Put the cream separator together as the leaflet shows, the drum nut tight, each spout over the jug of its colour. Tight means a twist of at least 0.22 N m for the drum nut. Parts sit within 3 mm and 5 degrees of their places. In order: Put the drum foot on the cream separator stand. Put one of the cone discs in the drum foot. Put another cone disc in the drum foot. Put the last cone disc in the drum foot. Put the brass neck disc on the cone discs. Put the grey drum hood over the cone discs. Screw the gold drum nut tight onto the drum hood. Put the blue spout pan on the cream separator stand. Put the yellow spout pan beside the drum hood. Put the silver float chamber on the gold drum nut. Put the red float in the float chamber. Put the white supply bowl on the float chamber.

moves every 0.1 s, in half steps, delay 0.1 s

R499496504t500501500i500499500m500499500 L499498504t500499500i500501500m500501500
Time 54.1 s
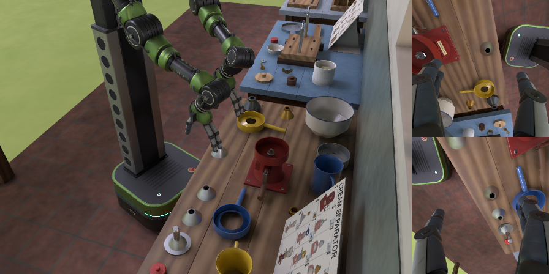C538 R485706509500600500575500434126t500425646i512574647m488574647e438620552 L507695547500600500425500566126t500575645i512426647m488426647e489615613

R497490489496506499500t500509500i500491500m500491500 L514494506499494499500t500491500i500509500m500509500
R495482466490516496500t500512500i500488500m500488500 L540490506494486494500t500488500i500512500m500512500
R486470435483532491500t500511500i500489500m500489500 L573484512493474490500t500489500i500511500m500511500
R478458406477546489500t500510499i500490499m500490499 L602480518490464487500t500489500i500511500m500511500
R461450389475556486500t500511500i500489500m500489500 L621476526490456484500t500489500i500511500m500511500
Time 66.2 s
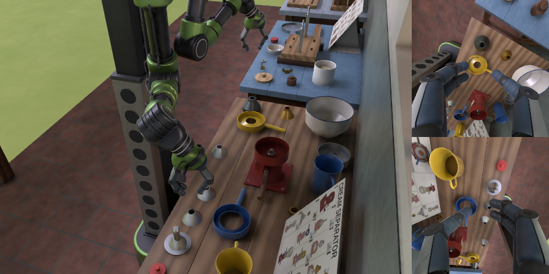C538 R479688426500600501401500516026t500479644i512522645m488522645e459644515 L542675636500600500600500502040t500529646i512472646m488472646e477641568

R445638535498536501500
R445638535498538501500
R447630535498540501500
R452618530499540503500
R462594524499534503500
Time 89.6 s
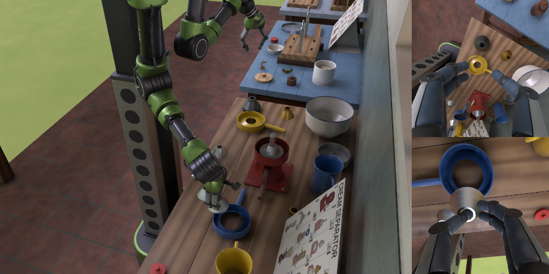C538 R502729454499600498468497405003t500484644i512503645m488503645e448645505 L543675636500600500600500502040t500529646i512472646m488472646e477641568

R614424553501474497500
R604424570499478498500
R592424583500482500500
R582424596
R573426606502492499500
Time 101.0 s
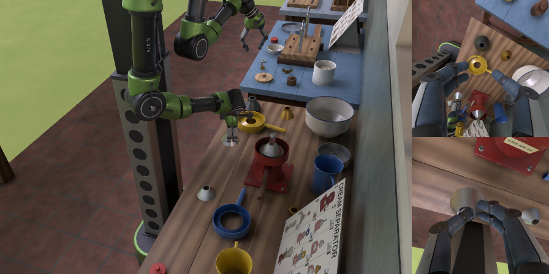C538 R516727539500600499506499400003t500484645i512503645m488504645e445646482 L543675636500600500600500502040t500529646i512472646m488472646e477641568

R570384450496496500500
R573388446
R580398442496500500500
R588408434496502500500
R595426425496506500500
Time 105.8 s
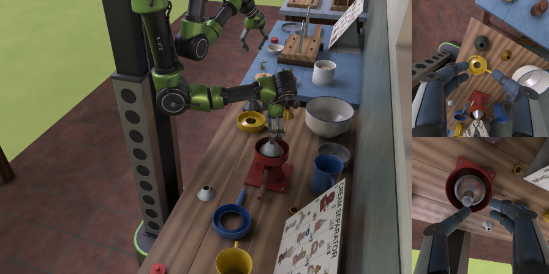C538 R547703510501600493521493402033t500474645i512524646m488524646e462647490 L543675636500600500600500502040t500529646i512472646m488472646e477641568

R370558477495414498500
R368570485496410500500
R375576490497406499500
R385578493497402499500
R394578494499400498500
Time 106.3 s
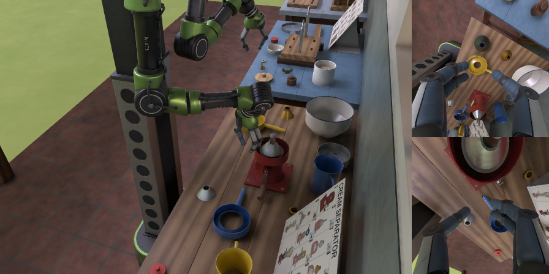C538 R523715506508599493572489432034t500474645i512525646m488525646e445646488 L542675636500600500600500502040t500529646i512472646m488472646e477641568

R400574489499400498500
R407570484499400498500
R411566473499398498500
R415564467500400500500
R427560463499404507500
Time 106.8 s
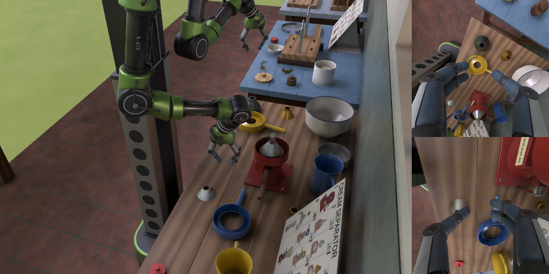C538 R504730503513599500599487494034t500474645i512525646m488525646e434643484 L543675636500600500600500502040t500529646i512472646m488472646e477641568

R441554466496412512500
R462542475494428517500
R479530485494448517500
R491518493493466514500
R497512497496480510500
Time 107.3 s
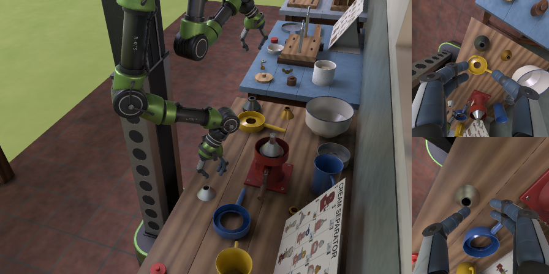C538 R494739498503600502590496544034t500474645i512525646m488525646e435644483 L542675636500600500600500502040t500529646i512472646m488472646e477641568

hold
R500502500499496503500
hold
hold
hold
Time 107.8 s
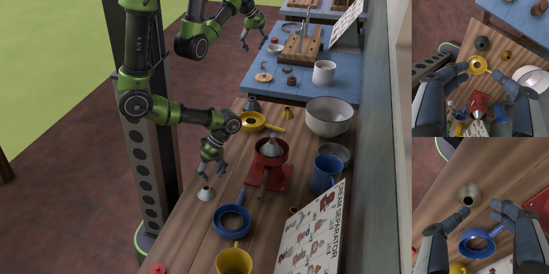C538 R494741498500600501587500550034t500474645i512525646m488525646e437644483 L543675636500600500600500502040t500529646i512472646m488472646e477641568

hold
R500500500
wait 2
R491524495
R484548493498500501500
R487564495
R497566499
R509556505
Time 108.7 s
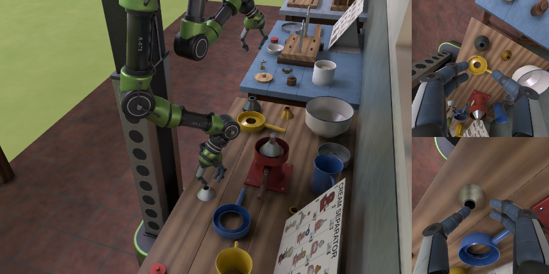C538 R493749497500600500587500550034t500474645i512525646m488525646e441645484 L542675636500600500600500502040t500529646i512472646m488472646e477641568

R512544508t500503500i500496500m500496500
R509526507t500504500m500495500
R502514504i500496500
R497504499499498498500t500504500i500496500m500495500
R492502497t500504500i500496500m500495500
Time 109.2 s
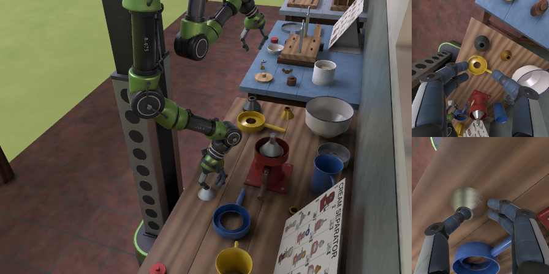C538 R494755498500600500586501550025t500478645i512520646m488520646e445646485 L543675636500600500600500502040t500529646i512472646m488472646e477641568

R492500497t500504500i500496500m500495500
R492500497t500504500i500496500m500495500
R494500496500498500500t500498500i500496500m500495500
R494500496i500496500m500495500
Rt500497501i500496500m500495500
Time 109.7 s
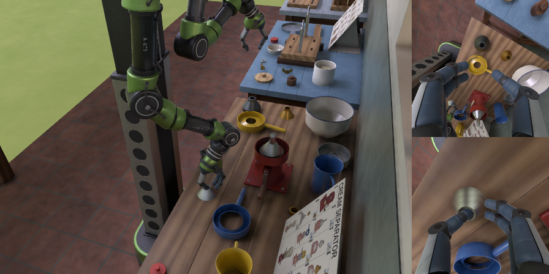C538 R493755497500600499586500551016t500480645i512515646m488513647e444646485 L543675636500600500600500502040t500529646i512472646m488472646e477641568

Ri500496500m500495500
Ri500496500m500495500
Rt500499500i500496500m500495500
R497502499502498499500i500496500m500496500
Ri500496500m500497500
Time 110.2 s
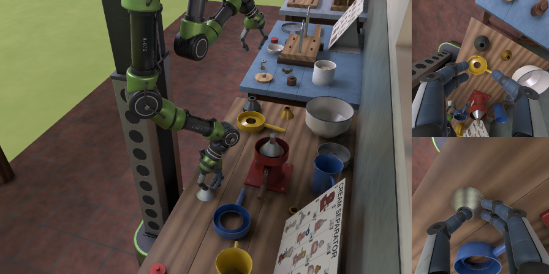C538 R493755497500600499586500552011t500479645i512509646m488506647e444646485 L543675636500600500600500502040t500529646i512472646m488472646e477641568

Ri500495500
R498500501500500500500t500501500i500499500
Rt500506498i500498498m500496498
Rt500510496i500495496m500492496
R500496500t500510496i500495497
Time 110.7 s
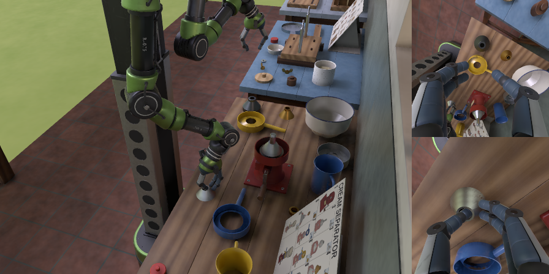C538 R493755497500600500585500552005t500482644i512504645m488504647e444646485 L543675636500600500600500502040t500529646i512472646m488472646e477641568

R500478500t500504499i500499500m500495498
R503458501500496500500t500505499i500499500m500494497
R523436510500476500500t500506498
R546422518500452500500t500507498i500497499m500494497
R570408528501432497500
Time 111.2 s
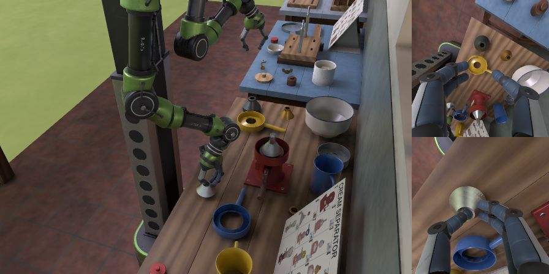C538 R496746498500600500579500561004t500482644i512504644m488503646e441645483 L542675636500600500600500502040t500529646i512472646m488472646e477641568

R580400532501420497500t500509497i500496498m500494497
R585394534502416499500t500510496i500495498m500493497
R584392537502416499500i500494498m500492497
R582388538500420500500
R578388537499422498500i500494497
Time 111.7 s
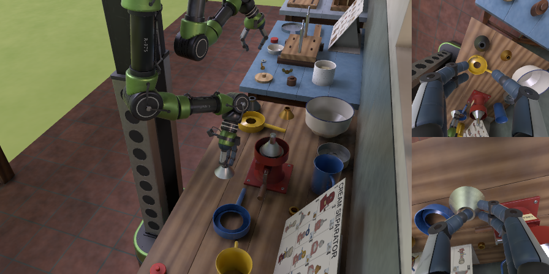C538 R512726505500600502535498594003t500483644i512503645m488502646e444646482 L543675636500600500600500502040t500529646i512472646m488472646e477641568

R579388539502426499500
R579390539502428499500
R584394541502430499500
R589400544502434499500
R599412546502436499500
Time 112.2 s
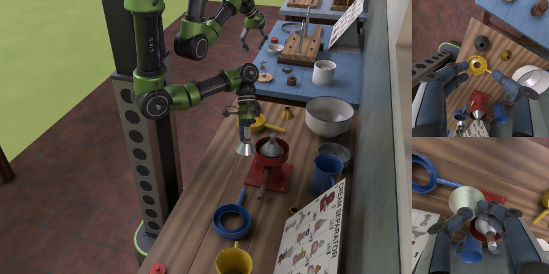C538 R529704513499600503486497599003t500483644i512503644m488502646e452647486 L543675636500600500600500502040t500529646i512472646m488472646e477641568

R606428548500440500500
R602462545500446500500
R589496537500456500500
R559522523502470499500
R531532511
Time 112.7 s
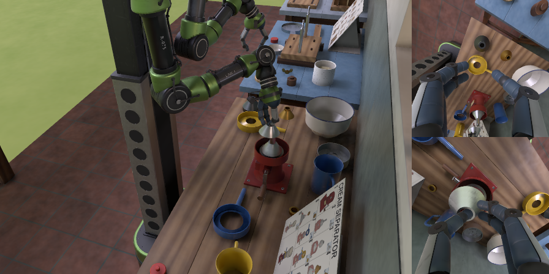C538 R548697521497600503453496588003t500483644i512503644m488502646e465647493 L543675636500600500600500502040t500529646i512472646m488472646e477641568

R510530504
R501522502
hold
R498506501
hold
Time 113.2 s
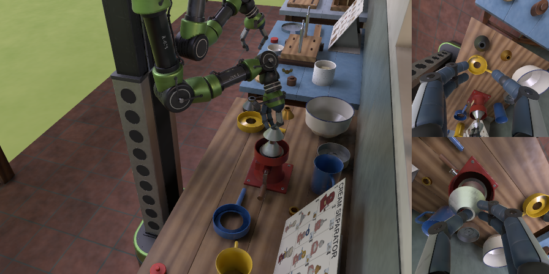C538 R549702522498600504450495587003t500483644i512503644m488502646e466647494 L543675636500600500600500502040t500529646i512472646m488472646e477641568

hold
hold
Rt500510496m500494497
hold
hold
R495498498
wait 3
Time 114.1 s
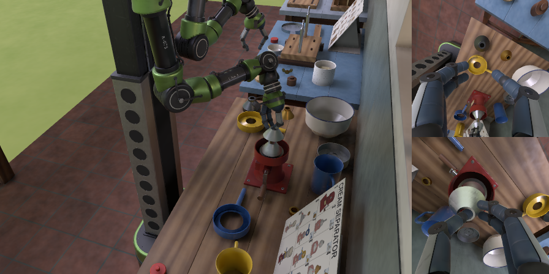C538 R549702522498600504450495587003t500483644i512503644m488502646e465647493 L543675636500600500600500502040t500529646i512472646m488472646e477641568

R498500501501500497500
R498502501
R496502502503500497500
R496502502505500496500
R496504502507500495500
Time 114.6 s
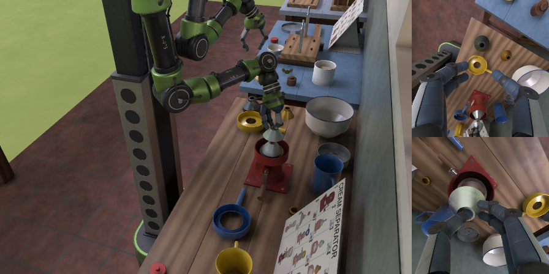C538 R549702522499600505450495587003t500483644i512503644m488502646e465647493 L543675636500600500600500502040t500529646i512472646m488472646e477641568

R498504501506500493500
R498506501
R498508501503500497500t500508497i500495497m500496498
R498508501t500503499i500498499m500499499
Rt500499500i500501500m500501500
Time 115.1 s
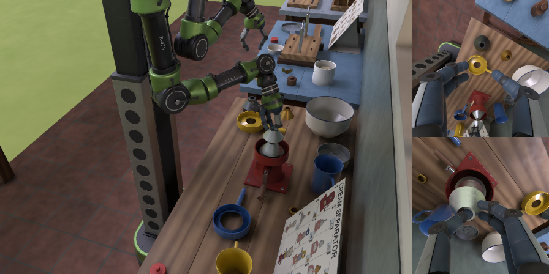C538 R549704522502600508450494586003t500482645i512503644m488502646e463647492 L543675636500600500600500502040t500529646i512472646m488472646e477641568

Rt500498500i500502500m500502500
Rt500497499i500504500m500504500
Rt500496499i500505500m500505500
Rt500489501i500516502m500518501
Rt500493501i500516502m500517501
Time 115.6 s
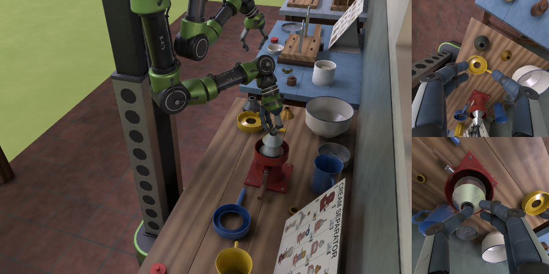C538 R549704522502600509450494586016t500476644i512509645m488509646e463647492 L543675636500600500600500502040t500529646i512472646m488472646e477641568

Rt500497501
Rt500503500
Ri500503500
hold
Rt500502500
R498498501
R498496501
hold
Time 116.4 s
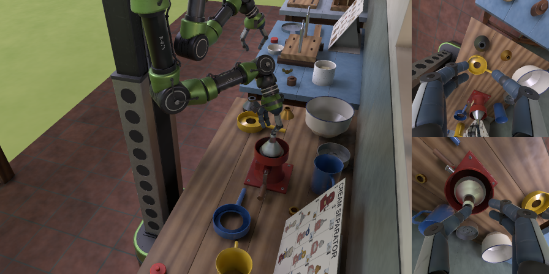C538 R549704523502600509450494586029t500476645i512523646m488522647e463647492 L543675636500600500600500502040t500529646i512472646m488472646e477641568

hold
hold
R492486486499504498500 L513520495500510500500
R485472467499508498500t500495500i500505500m500505500 L529542491500520500500
R472464436500518500500t500492500i500508500m500508500 L550570484500532500500
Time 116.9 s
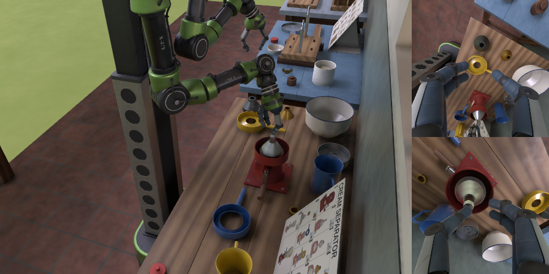C538 R548702521503600508451494587031t500475645i512524646m488523647e462647491 L545678635500600500600500497040t500529646i512472646m488472646e477642569

R460464408498528501500 L563592481500540500500
R454466387498536501500 L575606478499544498500
R450466378496540502500 L579612476499546498500
R451468373496542502500 L581616476501544497500
R451468373496542502500 L581616476501542497500
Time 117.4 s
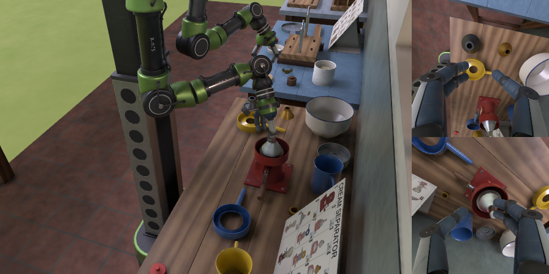C538 R540695500504600507473495596045t500468645i512530646m488530647e451647487 L559698631499600500595501469040t500529646i512472646m488472646e479644579

R452468371496544502500 L583618475499540498500
R452466371497544503500 L581618476499540498500
R452466371497542503500 L581618476499538498500
R450466371497542503500 L579616476499536498500
R446468373495540504500 L574608476499532498500
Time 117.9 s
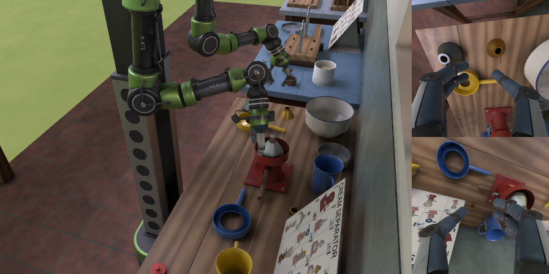C538 R531689474504600505502495600045t500468645i512531646m488530647e444646490 L575722627499600500583501444040t500529646i512472646m488472646e491647591

R444468374495538504500 L566596477501528497500
R439468376495534504500 L551574481501522497500
R435468377497532503500 L535554486501516497500
R429468380497528503500 L520532492
R426468381497526503500 L511518495499506498500
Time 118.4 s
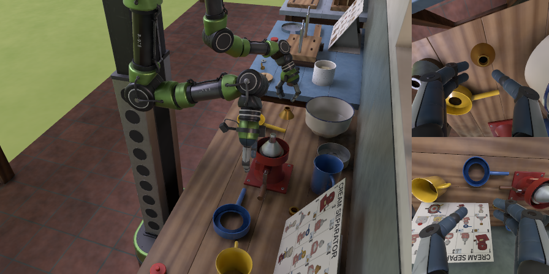C538 R520682449503600503525497597045t500468645i512531646m488530647e444646496 L586737623500600500574501433040t500529646i512472646m488472646e503647598

R420468384495524504500 L506508498
R419470386495522504500
R422472398497518503500 L500502500500500500500
R429476410497514503500 L498500501
R442482431
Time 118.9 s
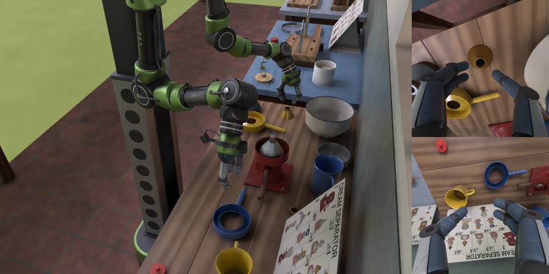C538 R505677428502600502539498592045t500468645i512531646m488530647e449646499 L587738623500600500573500432040t500529646i512472646m488472646e504646599

R458488450496506502500
R472492468
R482494482498502501500
hold
hold
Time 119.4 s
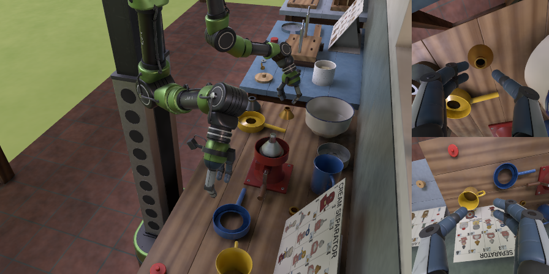C538 R499675421501600500542499591045t500468645i512531646m488530647e452646498 L587738623500600500573500432040t500529646i512472646m488472646e504646599

R497500499
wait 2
L497514499
L497530499
L498546501
L498552501t500495500i500504500m500504500
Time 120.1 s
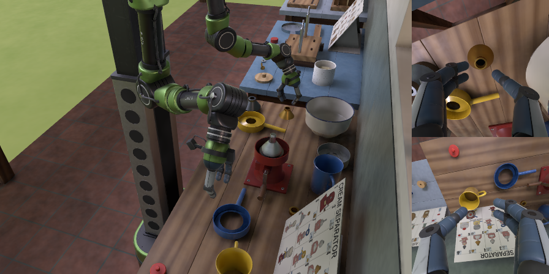C538 R499675421501600500542500591045t500468645i512531646m488530647e452646498 L587741623500600500573500432040t500529646i512472646m488472646e506646600

L498550501
L498542501t500495500i500505500m500505500
L498526501t500495500i500504500m500505500
Lt500495500i500504500m500504500
L498504501t500495500i500504500m500504500
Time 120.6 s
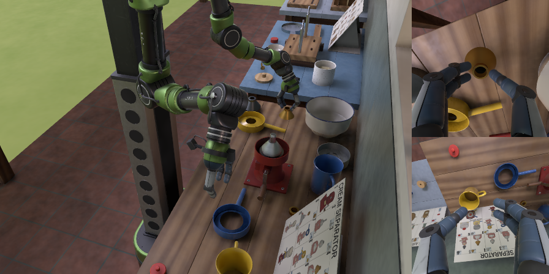C538 R499675421501600500542500591045t500468645i512531646m488530647e452646498 L587750623500600500573500432028t500523646i512477646m488478646e510645602

L498500501500498500500t500501500i500504500m500504500
Li500504500m500504500
Lt500497499i500501500m500501500
Lt500490497i500503499m500503499
Lt500485495i500506498m500506498
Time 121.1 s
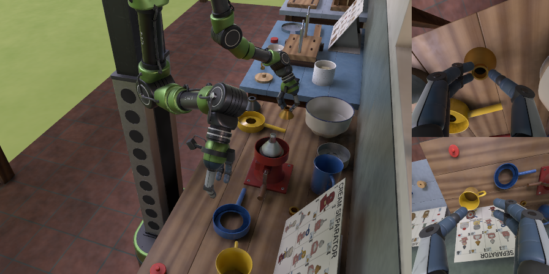C538 R499675421501600500542500591045t500468645i512531646m488530647e452646498 L587750623500600500574500433024t500522646i512481647m488481647e511645602

Lt500486495i500508497m500509497
Li500510497m500510497
hold
hold
L499478498
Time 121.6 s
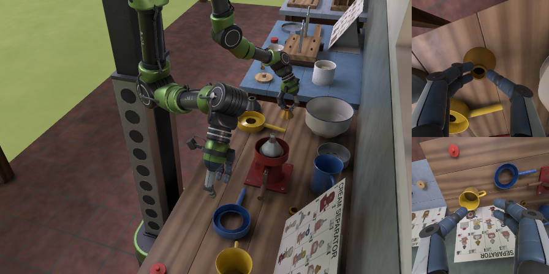C538 R499675421501600500542500591045t500468645i512531646m488530647e452646498 L587750623500600500574500433021t500518645i512481646m488480647e511645602

L495456493500502500500
L484440466499510498500
L469434430499518498500
L458432403500526500500
L453430385500532500500
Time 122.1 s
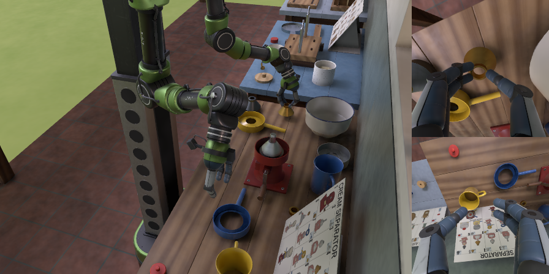C538 R499675421501600500542500591045t500468645i512531646m488530647e452646498 L583740615500600500568500427021t500518645i512481646m488480647e500647596

L453430379500536500500
L456428375498540501500
L458424377498540501500
L461420378498540501500
L464416379498540501500
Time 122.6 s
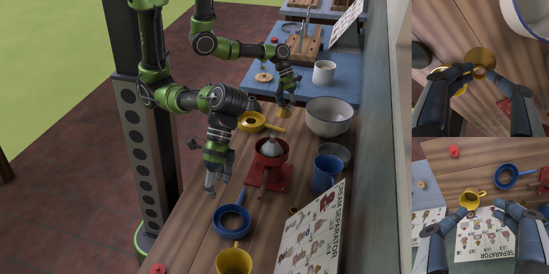C538 R499675421501600500542500591045t500468645i512531646m488530647e452646498 L575725590500600501547501412020t500518645i512481646m488480647e485646592

L466414380497540499500
L469412381497538499500
L469412381498536501500
L468414379498534501500
L467418375498534501500
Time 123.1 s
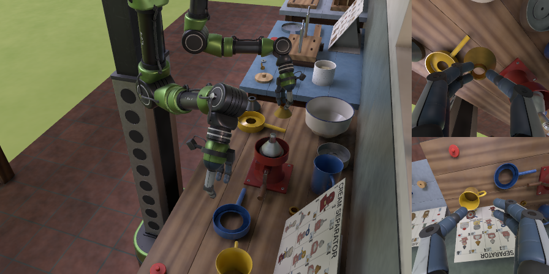C538 R499675421501600500542500591045t500468645i512531646m488530647e452646498 L569708566501600501523501403020t500518645i512481646m488480647e480646597

L463424372498532501500
L460430370496532502500
L455440367496530502500
L452450366498528501500
L445460365498528501500
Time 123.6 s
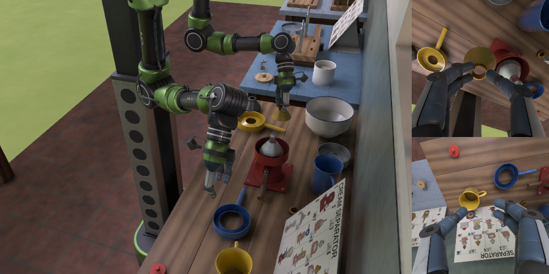C538 R499675421501600500542500591045t500468645i512531646m488530647e452646498 L561695541501600501501501400020t500518645i512481646m488480647e485646600

L443470366498526501500t500489497i500510496m500511496
L448494383498522501500
L455518406496516502500
L471536440
L483542470
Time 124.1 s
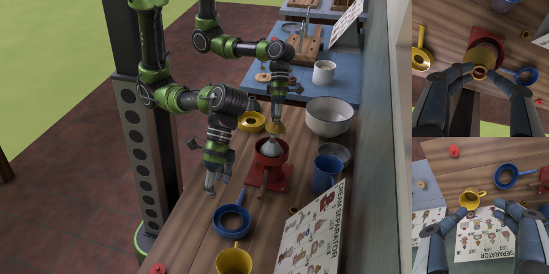C538 R499675420501600500542500591045t500468645i512531646m488530647e452646498 L552695519501600500488500401020t500519645i512481646m488481646e493647597

L493536488498502501500
L498526496
L500514500
hold
hold
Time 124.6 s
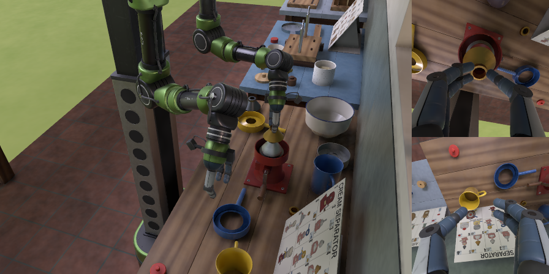C538 R499675420501600500542499591045t500468645i512531646m488530647e452646498 L552700517500600500487500401020t500519645i512481646m488481646e493647596

hold
hold
L496508502
L496516500
L494524500499500503500
L496528500
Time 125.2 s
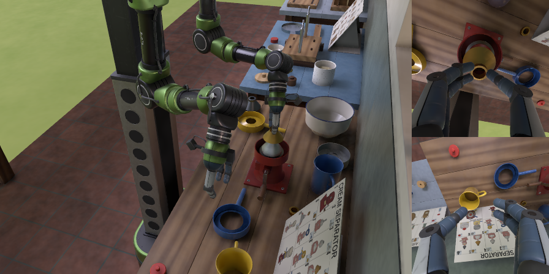C538 R499675420501600500542499591045t500468645i512531646m488530647e452646498 L551702517500600500487500401020t500519645i512481646m488481646e493647596

L498530501
L498534501
L498534501
L497532503
L499528503
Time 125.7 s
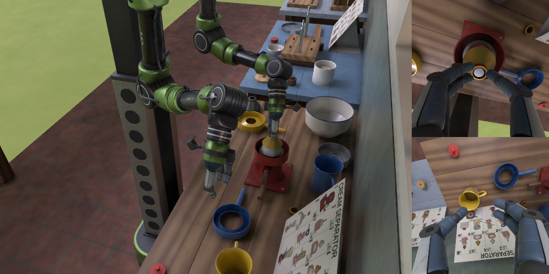C538 R499675420501600500542499591045t500468645i512531646m488530647e452646498 L551709517499600499487499401020t500519645i512481646m488481646e493647596

L499524503
L498516501
hold
hold
hold
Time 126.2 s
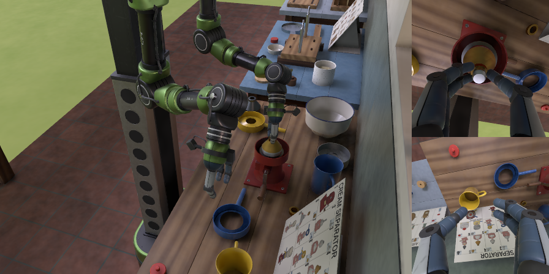C538 R499675420501600500542499591045t500468645i512531646m488530647e452646498 L551712517499600499487499401020t500519645i512481646m488481646e494647596

Lt500491497i500506498m500507498
Lt500497499i500502499m500502499
Lt500501500i500499500m500499500
Lt500502500i500498500m500498500
Lt500503500i500497500m500497500
Lt500504500i500496500m500496500
Lt500507500i500494500m500494500
Li500496500m500496500
hold
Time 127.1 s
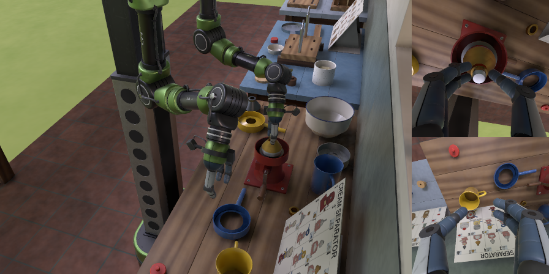C538 R499675420501600500542499591045t500468645i512531646m488530647e452646498 L551712517499600499487499401034t500526646i512475646m488475646e494647596

L499496503m500499500
L499476503
L500452504
L507440523500502500500
L515442548500506500500t500504500i500495500m500495500
